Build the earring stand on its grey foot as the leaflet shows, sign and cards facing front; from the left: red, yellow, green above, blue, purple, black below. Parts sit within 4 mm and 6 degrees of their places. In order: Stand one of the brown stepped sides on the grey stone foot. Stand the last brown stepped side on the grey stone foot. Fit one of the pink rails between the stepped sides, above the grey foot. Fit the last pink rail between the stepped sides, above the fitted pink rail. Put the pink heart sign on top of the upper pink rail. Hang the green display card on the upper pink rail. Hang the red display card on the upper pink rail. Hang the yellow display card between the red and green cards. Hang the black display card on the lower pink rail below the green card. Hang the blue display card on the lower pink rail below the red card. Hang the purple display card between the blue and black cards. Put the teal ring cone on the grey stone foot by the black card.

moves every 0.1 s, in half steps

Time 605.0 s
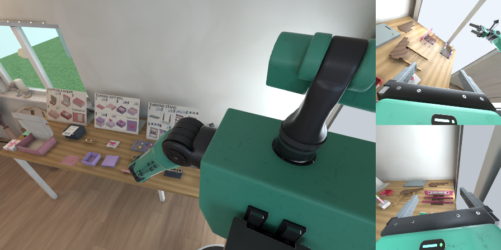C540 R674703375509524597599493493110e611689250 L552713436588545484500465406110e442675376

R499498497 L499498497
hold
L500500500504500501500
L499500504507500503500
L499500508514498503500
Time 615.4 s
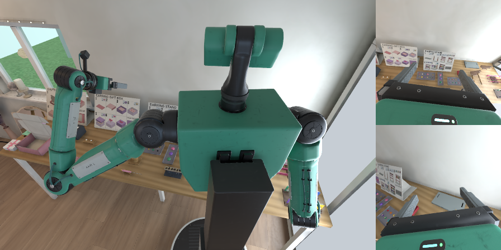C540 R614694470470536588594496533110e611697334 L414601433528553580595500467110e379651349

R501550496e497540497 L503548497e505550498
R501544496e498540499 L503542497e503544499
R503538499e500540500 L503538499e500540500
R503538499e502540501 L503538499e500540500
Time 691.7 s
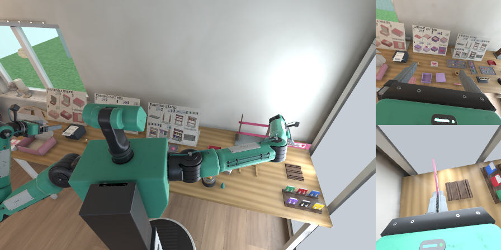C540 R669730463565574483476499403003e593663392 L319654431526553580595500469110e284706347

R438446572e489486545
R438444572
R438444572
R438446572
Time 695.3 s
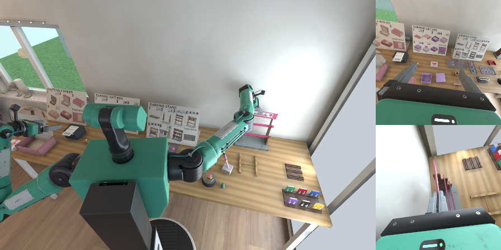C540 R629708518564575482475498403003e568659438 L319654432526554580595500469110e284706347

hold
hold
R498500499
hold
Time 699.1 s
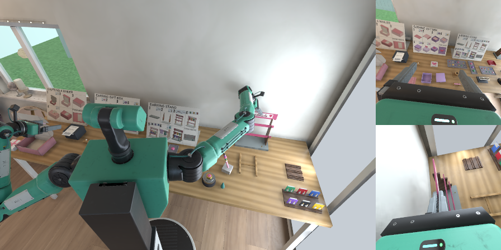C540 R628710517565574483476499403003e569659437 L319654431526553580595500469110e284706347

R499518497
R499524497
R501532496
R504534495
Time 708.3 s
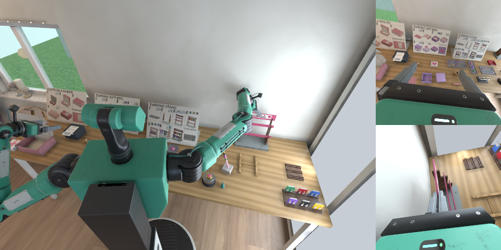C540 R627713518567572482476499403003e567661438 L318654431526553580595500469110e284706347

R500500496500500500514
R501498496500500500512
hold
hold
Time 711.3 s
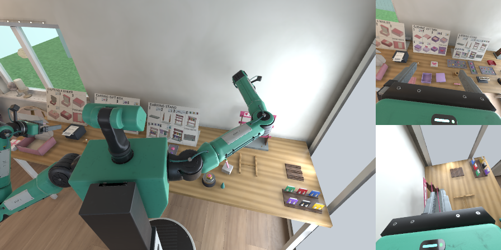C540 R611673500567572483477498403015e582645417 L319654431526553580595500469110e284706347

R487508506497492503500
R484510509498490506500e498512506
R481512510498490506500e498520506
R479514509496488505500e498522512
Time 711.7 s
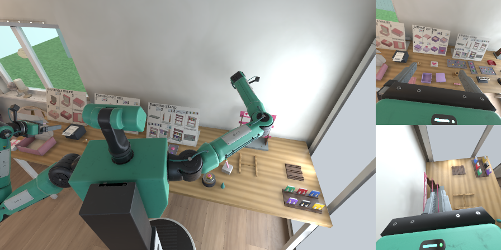C540 R607676502565574486485495401015e582647418 L319654431526553580595500469110e284706347

R476518512495484507500e498518512
R473520513495484507500e497518507
R469522514495482509500e496522511
R467524513495480509500e497524507
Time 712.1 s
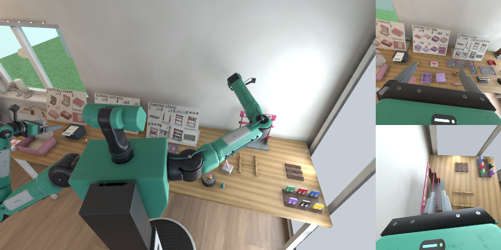C540 R601681506562578491498490401015e581652420 L319654431526553580595500469110e284706347

R467526513495478509500e498530506
R465526512494476510500e496534509 Le501498496
R463528513493476512500e497532507
R464530510494476510500e495534507 Le503500497
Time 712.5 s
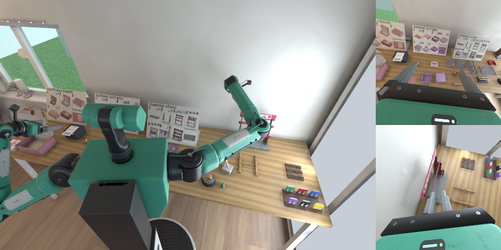C540 R593688509557582498517486402015e581658421 L319654431526553580595500469110e284705347

R465530508494474510500e497542503
R465530508493472512500e496540505
R466530506495472513500e497540503
R467530502496472511500e497546497
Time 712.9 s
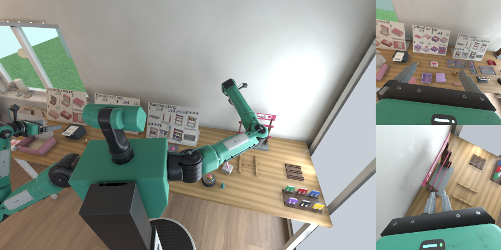C540 R587694511550586504535484408015e581667421 L319654431526553580595500469110e284706347

R468528498496472511500e498546495
R474528496498472512500e497550490
R479528494498472512500e499550487
R483526489498474510500e498550484
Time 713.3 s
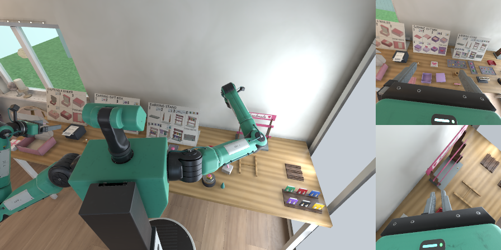C540 R580701510539591513558486420015e581678418 L319654431526553580595500469110e284706347

R487524484499474508500e499550480
R492522482501474509500e501548477
R497520480501474509500e499550474
R503518475502476507500e499548470
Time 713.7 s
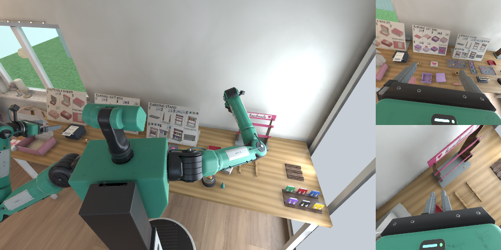C540 R579706507530593520574491433015e581688413 L319654431526553580595500469110e284706347

R509516471502476505500e500544466
R517514468503478503500e500546461
R520512465505480504500e499546459
R516512465508480507500e500542455
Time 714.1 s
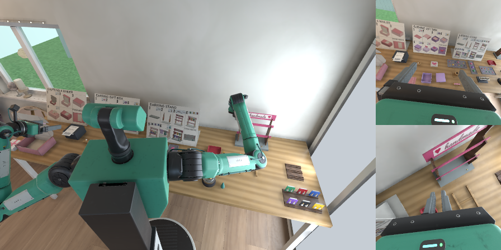C540 R582709500522593528584496446015e581698404 L319654431526553580595500469110e284706347

R505514470512480513500e502536451
R492512477517480522500
R473508487524480533500e501528447
R455498495530482544500e502526445
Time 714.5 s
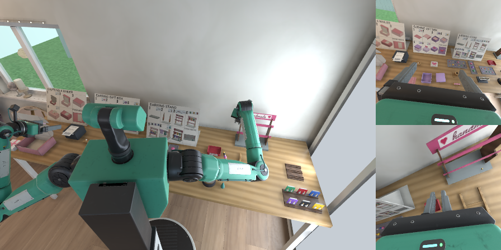C540 R578712496498590544589521461015e582706392 L319654431526553580595500469110e284706347

R443480497534486556500e503520443
R439460498538492562500e503516443
R446442496537496564500e504510446
R459428490535500565500e503508448
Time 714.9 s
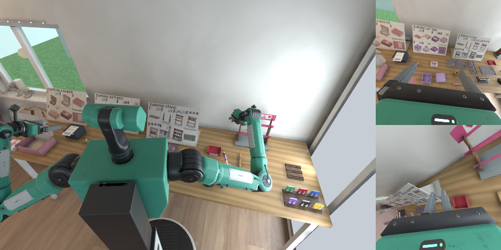C540 R566702496459564565570568477015e582709379 L319654431526553580595500469110e284706347

R478416485533504564500e501506447
R501418477533508560500e498508444
R525432469531510548500e495510440
R548458461527512530500e492514439
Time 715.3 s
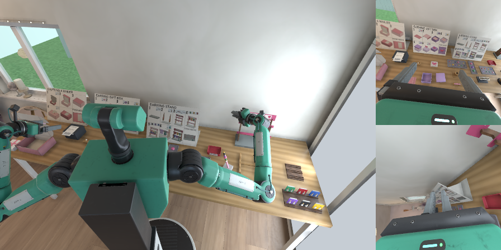C540 R568686491446528579537593493015e582711366 L319654431526553580595500469110e284706347

R565486454522514511500e486516437
R577516444516516491500e482518435
R586540435512516475500e477520431
R592560422506516462500e474518428
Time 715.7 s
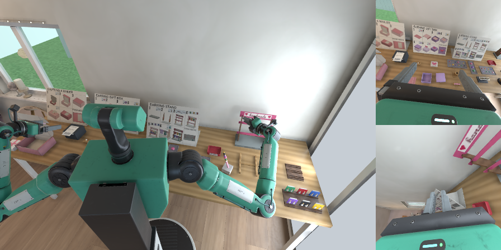C540 R584690480456522587543590499015e578715352 L319654431526553580595500469110e284706347

R594572412499514452500e473514427
R592578401492512448500
R591578394486510447500
R587572388484508449500
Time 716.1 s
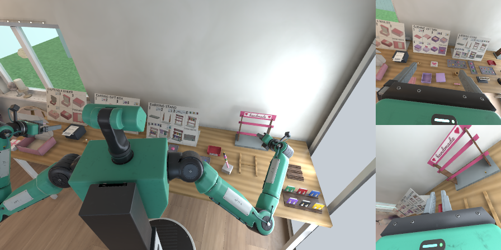C540 R607708456478541589575565489015e572717336 L319654431526553580595500469110e284706347

R579566385480506452500
R574558383477504455500e470494439
R567548384475502458500e472492446
R559540388476502463500e475488449
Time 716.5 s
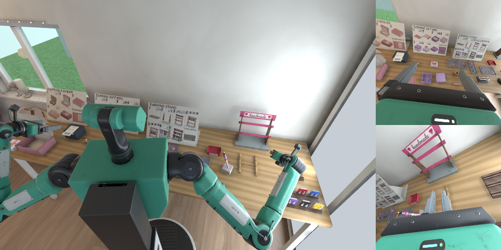C540 R622719430497558581592534479015e565716322 L319654431526553580595500469110e284706347

R552532394476500469500e478488453
R545524402478500474500e480486458
R537520409479500477500e480486462
R531514420480500479500e483488467
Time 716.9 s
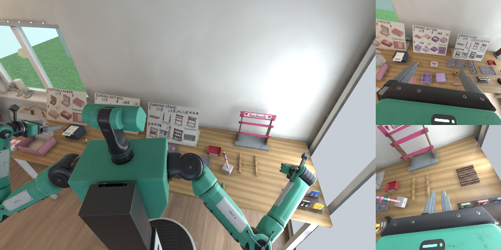C540 R632724409509570571596512476015e560713312 L319654431526553580595500469110e284706347

R524510432483500483500e487490473
R519504445488500487500e489490479
R513502460490500492500e491492486
R509502471491500495500
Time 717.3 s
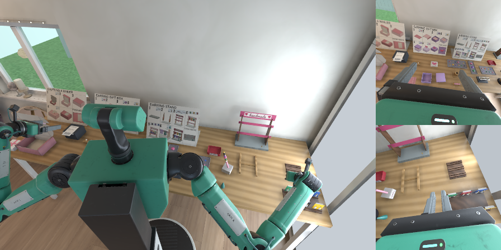C540 R635725398515575565597501475015e557711308 L319654431526553580595500469110e284705347

R504502484
hold
hold
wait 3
R500500504
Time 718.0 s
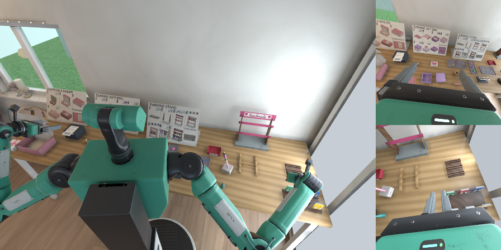C540 R636725397516575564597500475015e557711307 L319654431526553580595500469110e284706347

hold
hold
hold
R511520494501500498540
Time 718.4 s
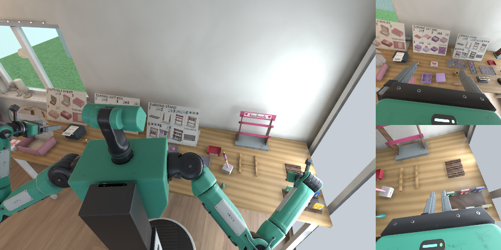C540 R636725397516575564597500475015e557711307 L319654431526553580595500469110e284706347

R522542487501500498540
R533562483500500500540
R540572481
R536578486
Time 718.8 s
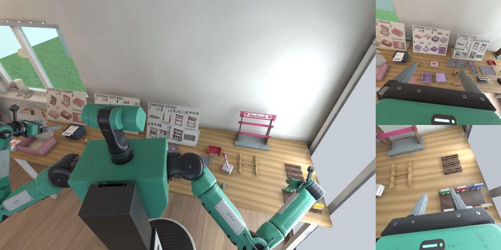C540 R643738394516575564597500476059e557714310 L319654431526553580595500469110e284706347

R528578494
R520574499
R514570503e499526525
R508558507e498524523
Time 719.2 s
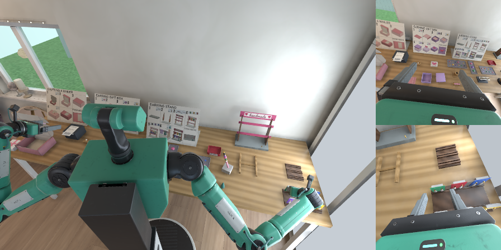C540 R647753393516575564597500476059e557719315 L319654431526553580595500469110e284706347

R503540508e499516514
R501520503
hold
hold
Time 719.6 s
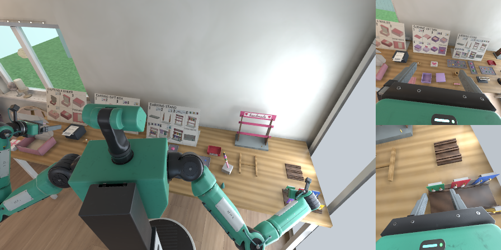C540 R648761395516575564597500476059e557721317 L319654431526553580595500469110e284706347

hold
R500514506
R499528514
R497530518501498503500
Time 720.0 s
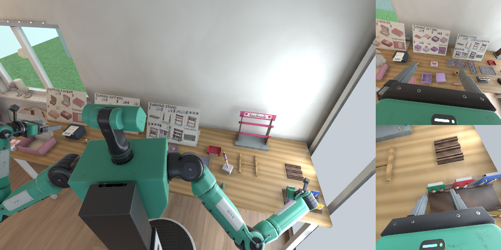C540 R648765397516575564597500476059e557722318 L319654431526553580595500469110e284706347

R500526517
R503520514
R502514511
R500508506
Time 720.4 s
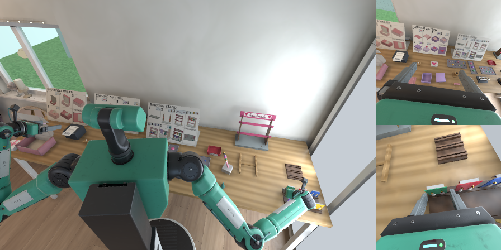C540 R648769400515575564597501477059e558723321 L319654431526553580595500469110e284706347

hold
hold
R500498500500500500497
hold
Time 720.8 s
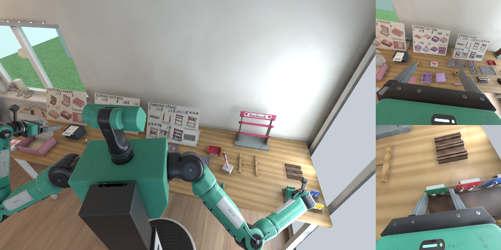C540 R648769400515575564597501477056e558724321 L319654431526553580595500469110e284706347

R498498499500500500497
hold
R501498498500500500497
hold
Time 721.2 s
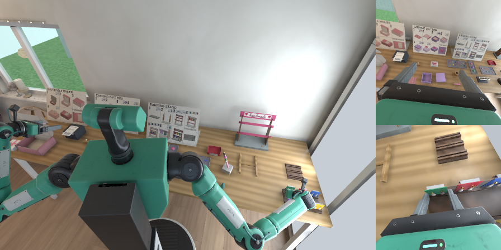C540 R648769400515575564597501477050e558723321 L319654431526553580595500469110e284706347

R500500500500500500497
hold
R498500499500500500497
hold
R500498500
R500488500
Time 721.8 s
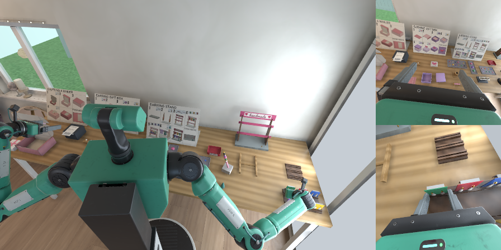C540 R648769400515575564597501477048e558723321 L319654431526553580595500469110e284706347

R500478500
R499474502501500498500
R499478502
R498488499
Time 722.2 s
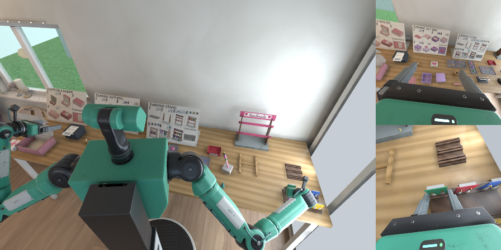C540 R648765400515575564597500476048e558722320 L319654431526553580595500469110e284706347

hold
R500498500
hold
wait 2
R498472499e501496498
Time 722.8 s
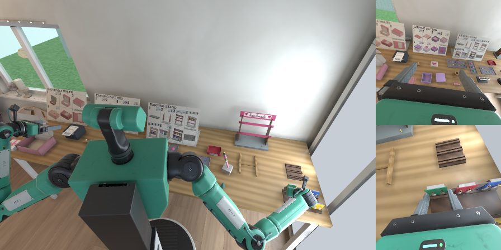C540 R648764400515575564597500476048e558722320 L319654431526553580595500469110e284706347

R497444501
R495422513
R490414532497500501500
R488426560
